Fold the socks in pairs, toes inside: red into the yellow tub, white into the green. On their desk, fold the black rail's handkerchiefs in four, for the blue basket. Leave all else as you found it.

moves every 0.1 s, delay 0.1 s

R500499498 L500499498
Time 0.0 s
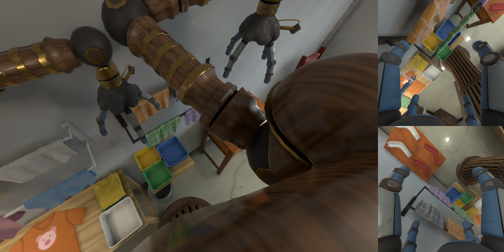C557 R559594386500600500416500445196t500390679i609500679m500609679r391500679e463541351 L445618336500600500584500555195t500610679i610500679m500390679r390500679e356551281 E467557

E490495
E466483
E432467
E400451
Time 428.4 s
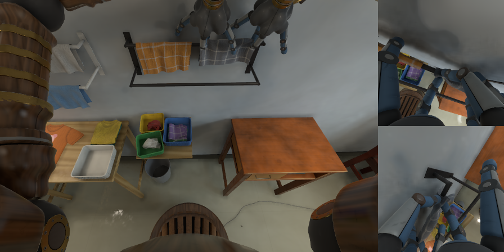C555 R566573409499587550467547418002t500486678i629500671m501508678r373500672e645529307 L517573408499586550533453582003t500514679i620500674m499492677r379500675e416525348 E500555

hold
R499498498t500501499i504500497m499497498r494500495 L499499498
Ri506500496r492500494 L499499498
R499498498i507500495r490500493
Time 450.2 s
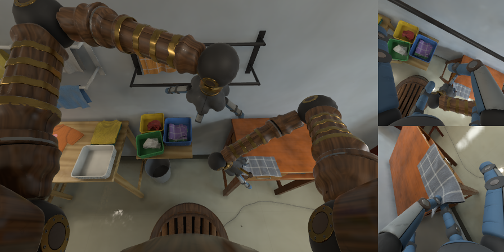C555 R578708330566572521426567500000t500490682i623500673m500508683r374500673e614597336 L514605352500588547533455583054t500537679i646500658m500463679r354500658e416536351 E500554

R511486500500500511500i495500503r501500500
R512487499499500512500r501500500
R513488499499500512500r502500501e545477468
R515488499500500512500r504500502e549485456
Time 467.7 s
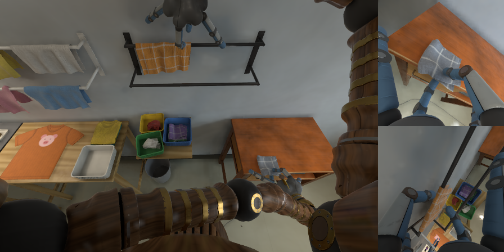C554 R497565402499587550466547418044t500468679i644500660m500532679r354500658e595524343 L621714318499559581521421558021t500519679i646500658m500478679r354500658e535615269 E500555

Lt500495500m500506500
L499498498t500494500m500506500
L498498498t500494500m500506500
L498497498t500494499m500506499
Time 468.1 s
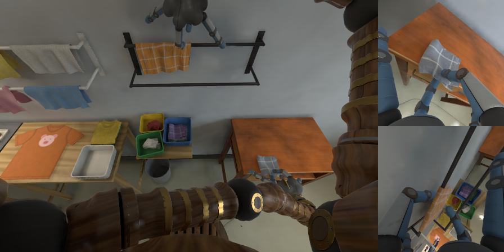C554 R497565402499587550466547418044t500468679i644500660m500532679r354500658e595524342 L621713317499559581521421558009t500512679i646500658m500484680r354500658e535614269 E500554

Lt500494499m500507499
L499498498t500494499m500507499
Lt500494500m500506499
L498498498t500493500m500509501
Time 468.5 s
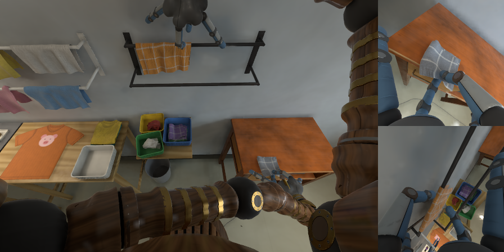C554 R497565402499587550466547418044t500468679i644500660m500532679r354500658e595524342 L621713317499559581521421558000t500508680i646500658m500488681r354500658e535614270 E500554

L498497499t500494497m500509496r501500501
Lt500488494i495500505m500517491r505500505
Lt500483491i492500506m501524486r508500506
Li492500506r508500506
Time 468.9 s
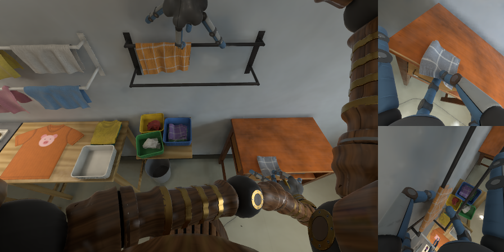C554 R497565402499587550466547418044t500468679i644500660m500532679r354500658e595524342 L621712317499559581521421558000t500507681i644500660m499488683r357500660e535613271 E500554

Li492500506r508500506
Li492500506r508500506
L499497500500499499500i492500505r508500505
L498489502497499499500i492500505r508500505
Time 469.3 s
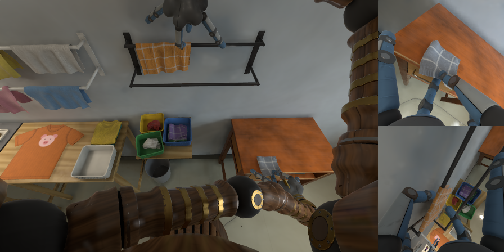C554 R497565402499587550466547418044t500468679i644500660m500532679r354500658e595524342 L621712317499559581520421558000t500506682i633500668m499487684r367500668e535613271 E500554

L498480503494498498500i492500505r508500505
L497474506493498497500i492500505r508500505
L496472507492498498500i491500505r509500505
L495470509492497498500i493500504
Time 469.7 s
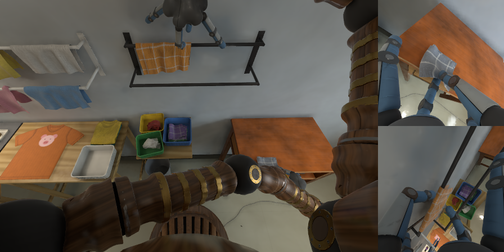C554 R497565402499587550466547418044t500468679i644500660m500532679r354500658e595524342 L620704318499565576516425564000t500506682i624500673m499487684r377500674e534605284 E500555

L495468510492497497500i495500502r505500502
L493467511492496497500i496500501r504500501
L492467513491496497500r503500501
L490470512491496497500
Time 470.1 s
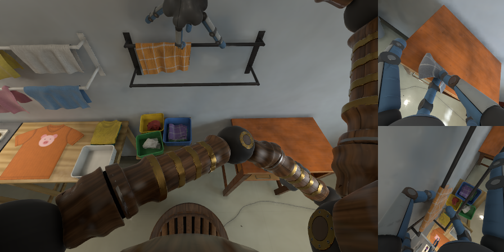C554 R497565402499587550466547418044t500468679i644500660m500532679r354500658e595524342 L618691323499574567510433574000t500506682i616500677m499487684r384500677e530594301 E500554

L488473512492496497500
L485476510493497498500
L481479508495498498500
L477482507496498499500i500500501
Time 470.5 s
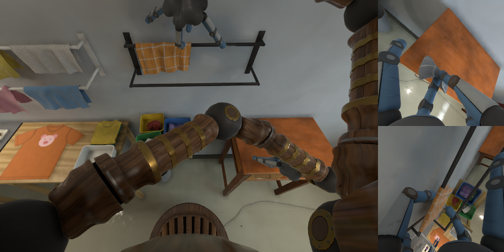C555 R497565402499587550466547418044t500468679i644500660m500532679r354500658e595524342 L613680327500581558504442581000t500506682i616500677m499487684r384500677e522585315 E500554

L475485507496497499500
L474486506496497499500
L472488505496498499500i499500500
L472491504496498500500
